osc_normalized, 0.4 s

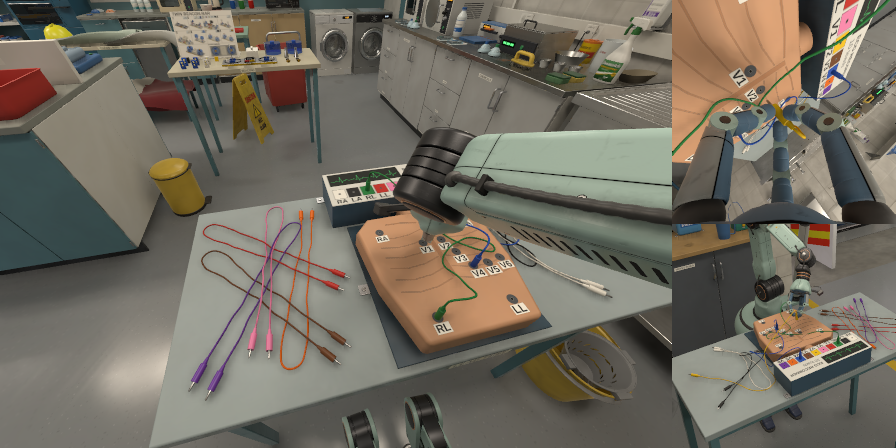R 372 -82 154, 46 -50 -73, 47 -56 68, 12, tips 0 -20 147, 11 1 146, -11 1 146. Base. Head -13 46. Camera 80 192 484, 68 -16 -72, -22 -97 0

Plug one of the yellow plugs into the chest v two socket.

[0.011, 0.098, -0.028, -0.046, -0.030, -0.083, 0.99, 0.000, 0.000, 0.000, 0.000, 0.000, 0.000, 0.000, 0.000, 0.000, 0.000, 0.000, 0.000, 0.000, 0.000]
